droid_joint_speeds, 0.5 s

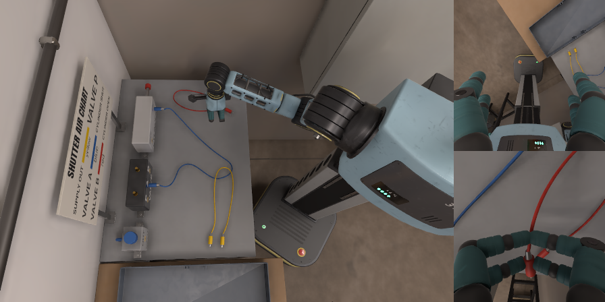R joints -30 0 81 108 31 -99 64, 16 -566 922, 1 -2 -100, -73 -69 1, 0, tips 19 -4 107, 19 6 108, -19 11 106, -19 -11 107. L joints 131 10 -98 79 -50 98 -22, 411 -13 1366, 0 0 -100, 0 -100 0, 112, tips 19 66 131, 19 -66 131, -19 -66 131, -19 66 131. Torso joints 861. Base. Camera 444 -291 1847, -33 -15 -93, -56 83 6

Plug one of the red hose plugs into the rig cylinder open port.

[-0.22, 0.25, -0.31, -0.07, 0.24, 0.10, -0.98, 1.00, 0.000, 0.000, 0.000, 0.000, 0.000, 0.000, 0.000, 0.000, 0.000, 0.000, 0.000, 0.000, 0.00, 0.00, 0.00, 0.00, 0.00, 0.00, 0.00, 0.00, 0.000, 0.000, 0.000, 0.000, 0.000, 0.000, 0.000, 0.000, 0.000, 0.000, 0.000, 0.000, 0.000, 0.000, 0.000, 0.000]
